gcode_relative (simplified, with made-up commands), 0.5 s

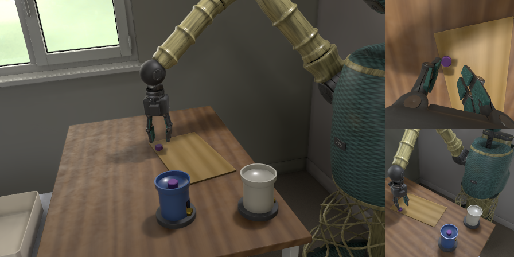R 760 -243 911, 0 0 -100, -96 29 0, 48. Camera 860 928 1451, -17 -90 -41, -97 21 -7

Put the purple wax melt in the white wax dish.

G91 G1 X6.4 Y-12.5 Z-6.6
